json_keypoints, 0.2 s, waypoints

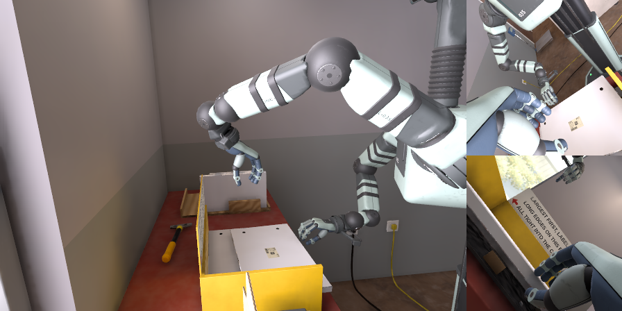R 387 -82 47, 65 38 -66, 52 41 75, 19, tips 13 24 105, 17 54 106, 4 57 105, -11 57 102. L 509 181 346, 5 1 -100, 65 76 4, 36, tips 12 -15 104, 18 -64 105, 3 -64 105, -10 -64 102. Base. Camera 265 827 576, 39 -89 -22, -92 -39 -4
{"right": {"points": [309.6, -128.1, 125.9, 377.0, -89.8, 32.3, 397.3, -73.9, 61.5], "thumb": [12.5, 23.9, 104.5], "index": [17.4, 54.3, 105.8], "middle": [3.5, 56.8, 105.4], "ring": [-10.8, 56.7, 101.9]}, "left": {"points": [502.7, 179.8, 465.8, 527.2, 202.4, 347.1, 491.0, 159.8, 344.7], "thumb": [12.5, -15.3, 104.2], "index": [17.9, -64.0, 105.0], "middle": [3.2, -63.6, 104.8], "ring": [-10.3, -64.2, 102.3]}, "base": [0.0, 0.0, 0.000]}

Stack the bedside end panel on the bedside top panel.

{"right": {"points": [305.6, -98.0, 140.3, 362.8, -66.3, 38.6, 381.6, -53.6, 57.4], "thumb": [12.5, 27.3, 104.9], "index": [17.4, 47.2, 105.8], "middle": [3.5, 51.2, 105.5], "ring": [-10.8, 51.7, 101.9]}, "left": {"points": [502.7, 180.2, 466.0, 527.0, 202.7, 347.4, 491.0, 160.2, 345.0], "thumb": [12.3, -15.4, 104.2], "index": [17.9, -63.9, 105.0], "middle": [3.8, -63.9, 104.6], "ring": [-10.3, -64.3, 102.2]}}
